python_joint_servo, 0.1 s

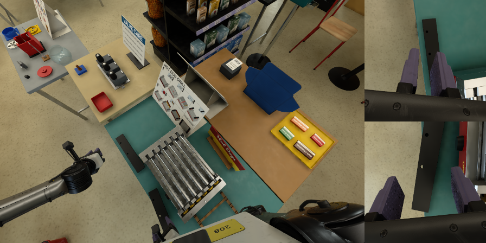R joints -10 6 -94 106 -40 -85 -118, 34 130 193, 48 26 -84, 48 -88 0, 66. L joints 76 67 -123 127 9 -59 -78, 417 330 300, 62 6 -78, 10 -100 0, 20. Torso joints 619. Base. Head -17 69. Camera 213 -16 943, 34 -11 -93, -29 -96 0
right.servo_j([-0.180, 0.100, -1.646, 1.846, -0.700, -1.487, -2.056])
right.gripper.move(0.066)
left.servo_j([1.329, 1.163, -2.150, 2.210, 0.155, -1.023, -1.361])
left.gripper.move(0.020)
torso.move(0.619)
base.move(0.000, 0.000, 0.000)
head.move(-0.299, 1.201)

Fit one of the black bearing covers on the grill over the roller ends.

right.servo_j([-0.239, 0.050, -1.623, 1.658, -0.791, -1.443, -1.857])
right.gripper.move(0.068)
